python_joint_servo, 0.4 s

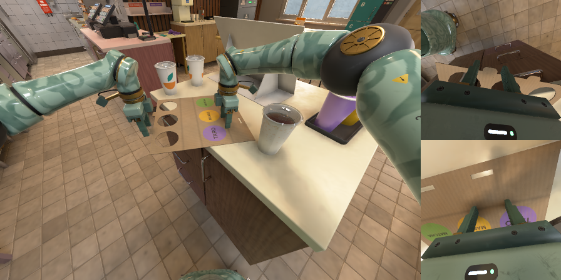R joints 120 4 -134 55 -72 85 94, 618 -95 15, 1 0 -100, -99 -13 -1, 59. L joints 100 33 -88 77 -127 114 103, 580 208 19, 0 0 -100, 99 11 0, 48. Torso joints 292. Base. Camera 164 -5 362, 70 -5 -71, -6 -100 0
right.servo_j([2.088, 0.064, -2.331, 0.956, -1.256, 1.482, 1.641])
right.gripper.move(0.059)
left.servo_j([1.752, 0.578, -1.528, 1.350, -2.219, 1.987, 1.800])
left.gripper.move(0.048)
torso.move(0.292)
base.move(0.000, 0.000, 0.000)

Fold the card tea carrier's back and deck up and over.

right.servo_j([2.078, 0.067, -2.331, 0.974, -1.260, 1.450, 1.667])
right.gripper.move(0.060)
left.servo_j([1.716, 0.565, -1.524, 1.344, -2.228, 1.953, 1.825])
